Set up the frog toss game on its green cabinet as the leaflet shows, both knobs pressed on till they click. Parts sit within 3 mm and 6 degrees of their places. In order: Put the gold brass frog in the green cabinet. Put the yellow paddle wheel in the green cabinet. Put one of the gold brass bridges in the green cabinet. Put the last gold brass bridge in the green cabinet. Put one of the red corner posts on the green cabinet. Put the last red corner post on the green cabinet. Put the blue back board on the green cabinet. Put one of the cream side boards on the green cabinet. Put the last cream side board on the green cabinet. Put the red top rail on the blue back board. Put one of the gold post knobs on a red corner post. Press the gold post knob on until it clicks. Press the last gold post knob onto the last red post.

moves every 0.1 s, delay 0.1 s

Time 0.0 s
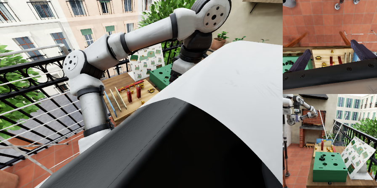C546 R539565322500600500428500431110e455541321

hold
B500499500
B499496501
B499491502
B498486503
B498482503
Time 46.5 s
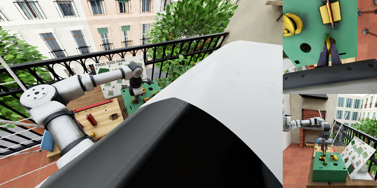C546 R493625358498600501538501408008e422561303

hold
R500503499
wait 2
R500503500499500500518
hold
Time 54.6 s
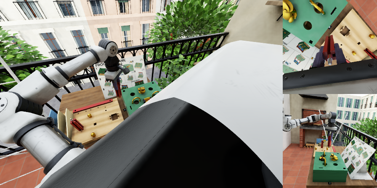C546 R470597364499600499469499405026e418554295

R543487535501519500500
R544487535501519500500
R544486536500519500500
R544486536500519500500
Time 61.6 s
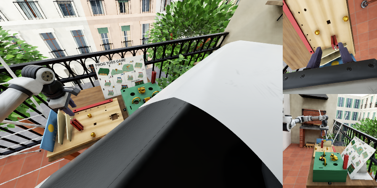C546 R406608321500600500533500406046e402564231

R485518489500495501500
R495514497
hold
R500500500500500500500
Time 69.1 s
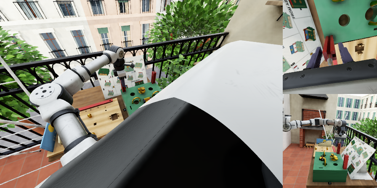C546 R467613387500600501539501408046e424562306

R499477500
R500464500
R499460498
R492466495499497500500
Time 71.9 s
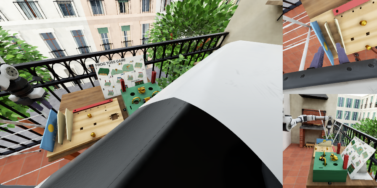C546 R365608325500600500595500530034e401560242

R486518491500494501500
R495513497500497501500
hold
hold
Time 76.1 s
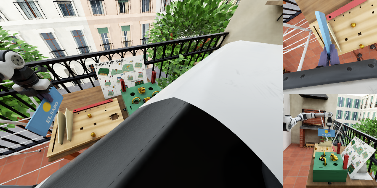C546 R385595335492600503599508513005e403551244

R551486525502516504500
R551486525502516504500e503492519
R551487526502515504500e503493522
R551487526502515504500
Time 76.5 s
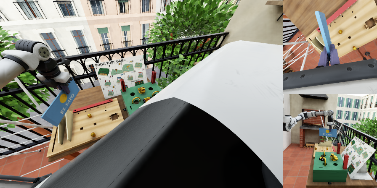C546 R406590345487599508599514491005e404548251

R551486526502515504500
R551486525502516504500
R552486526502515504500
R552487526502515504500
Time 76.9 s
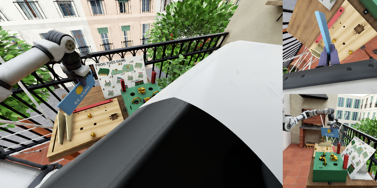C546 R426585355484598514594520471005e407543262

R551487526502515504500
R551486526502516505500
R551486526502516505500e517494538
R552486526502515505500e517504543
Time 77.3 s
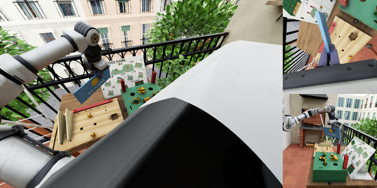C546 R447579366481596520583527452005e414539276

R552487526502515504500e519506543
R551487526501515504500
R552487526501516504500
R552486526502516505500
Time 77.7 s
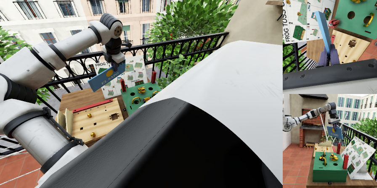C546 R468574376480595526570532436005e423539293

R552487526503515505500
R551487526502515504500
R552487525502515504500e535497532
R552490526502516504500e536509536
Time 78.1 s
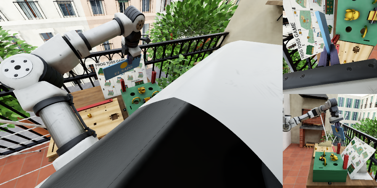C546 R489568387481593532553538424005e437536306

R551496525502515504500e536512534
R543512521502513504500
R533524516502509503500
R519530509501506501500
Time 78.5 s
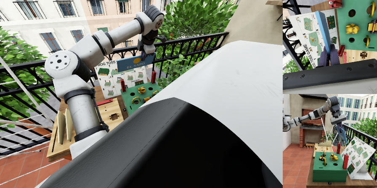C546 R507572396482591538536542417005e448540317

R508527504
R501517500
hold
R500500500
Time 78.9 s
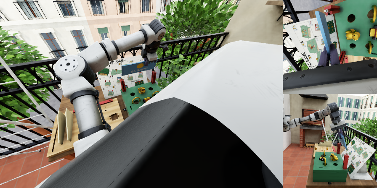C546 R509579396483591539534542416005e448544319

hold
hold
R500504500501500501500
R500508499
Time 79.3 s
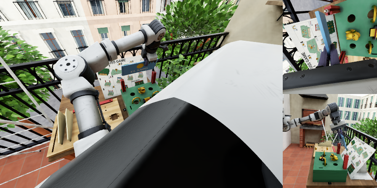C546 R509580397483590539534543416005e448544319

R500511499
R500512499500499500500
R501512500
R501511500
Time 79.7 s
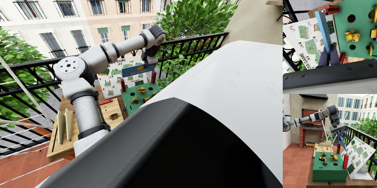C546 R509585396482590539534543417005e448546319

R501509500
R500507499
R500504498
R501503498
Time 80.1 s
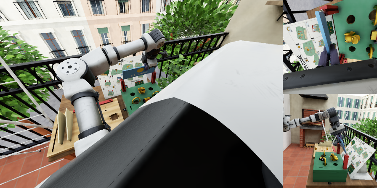C546 R509588396482590539535543417005e447547319

hold
R500501500498500499500
R498500502493500497500
R497499506488500495500
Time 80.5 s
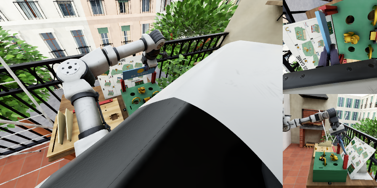C546 R509588396484592536535539415005e447548320

R497499509486500494500
R496500510485500494500
R496502510484500494500
R495503510485500494500
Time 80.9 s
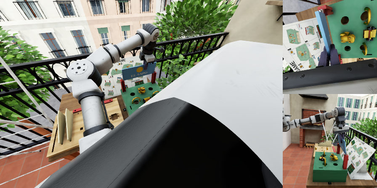C546 R508588400492598516538517409005e454551324

R497503507490500496500
hold
hold
hold
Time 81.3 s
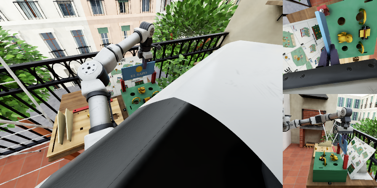C546 R507589402496600507538508408005e457552326

hold
R499501501499500499500
R499503501497499498500
R499505502496499498500
R499505502496500499500
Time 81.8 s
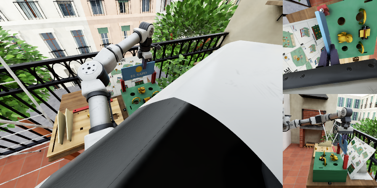C546 R506589402498600505539505408005e458553327

R499506502497500499500
R499508501498500499500
R499516501
R500524500
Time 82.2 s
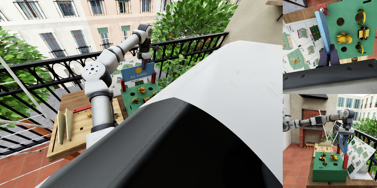C546 R506592403499600501539501408005e459555328

R500531500
R501533500
R500530500
R500525499
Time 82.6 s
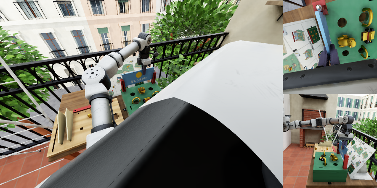C546 R506605403499600501539501408005e456562328

R500518500
R500512500
R500509500
R500508500
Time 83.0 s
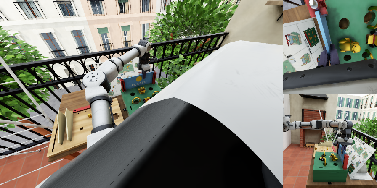C546 R506612403499600501539501408005e455564328

R500506500
hold
R500502500500500499500
hold
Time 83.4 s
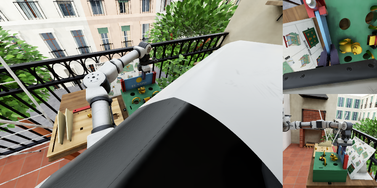C546 R506613403499600501539501408005e455565328

hold
R500502500500500499526
hold
hold
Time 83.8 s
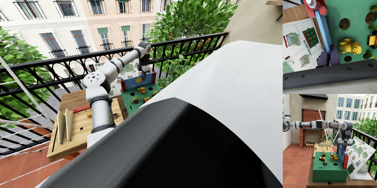C546 R506613403499600501539501408012e455565328

hold
hold
hold
hold
hold
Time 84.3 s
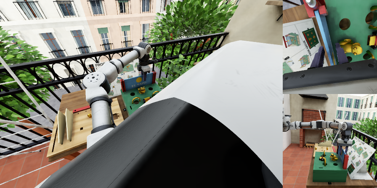C546 R506614403500600501539501408031e455565328

R500489499
R500476499
R499460499500499500500
R495453497500498500500
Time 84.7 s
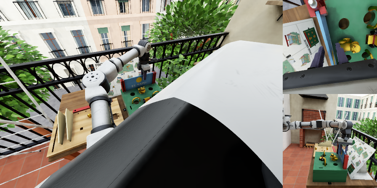C546 R506608403500600501539501408031e456561328

R485452491500495500500
R473459485500491500500
R462474478499487500500e467490481
R454489474499484500500e458498476
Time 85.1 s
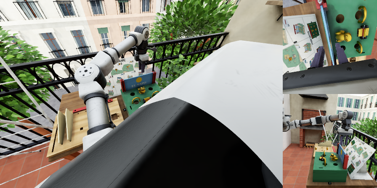C546 R499590398500600501547501412031e449553323

R450501472499482500500e454500471
R450506472500482500500e456492466
R450509472500482500500e458491462
R450510471499482500500
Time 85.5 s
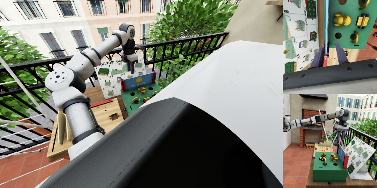C546 R479590387499600501567501426031e431551309

R450510471499482500500
R451509472499483500500
R451509472500483500500
R450509472500482500500
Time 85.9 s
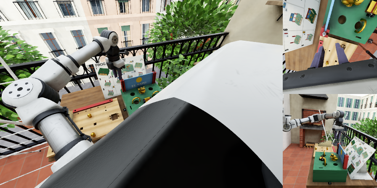C546 R459594376500600500583500444031e417552294

R450509472500482500500
R450509472499482500500
R451510472499483500500
R450510472499482500500
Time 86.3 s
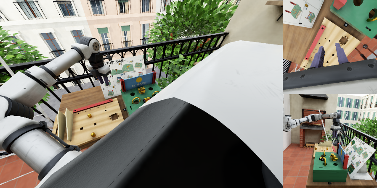C546 R439598364500600500594500467031e409553277

R450510472500482501500
R450509472500482501500
R451509472500483500500
R451509472499483500503
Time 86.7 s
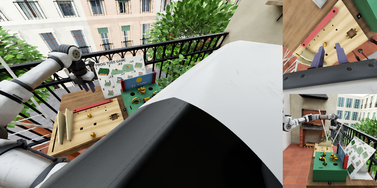C546 R419602353499600500600501491031e404555262

R450510472499482500500
R450510472500482500500
R450510471500482500500
R451510472500483500500
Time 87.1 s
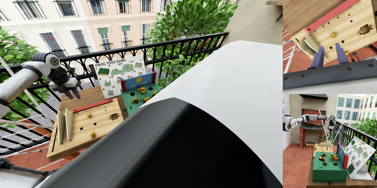C546 R399606342500600500599500516034e402557250

R456515475499484501500
R463522479499487501500
R476526487500491500500e497516491
R488524493
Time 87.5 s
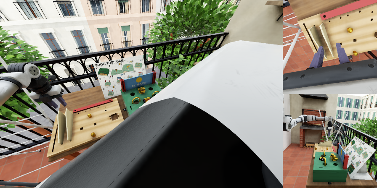C546 R382613332500600499593501536034e401561243

R497515498
R500506500500500501500
hold
hold
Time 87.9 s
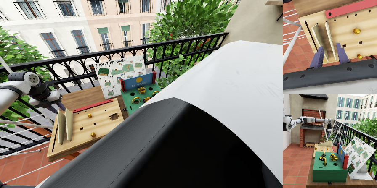C546 R380618331500600499592501538034e400564243

hold
R500508500
R500518500
R500531501
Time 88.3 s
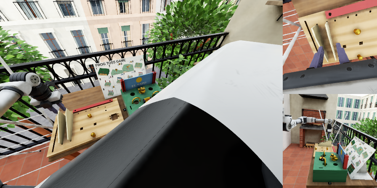C546 R380621331500600499592501538034e400565243

R500537501
R501537501
R501533501
R501526500
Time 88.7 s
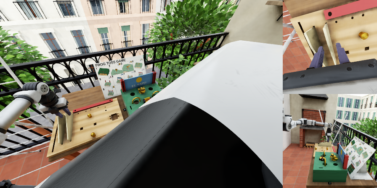C546 R381636331500600499592501538034e400572243

R500519500
R500509500
R500503500
hold
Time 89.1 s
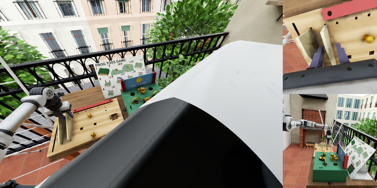C546 R381641331500600499592501538034e400575243

R500500500500500500466
hold
hold
hold
hold
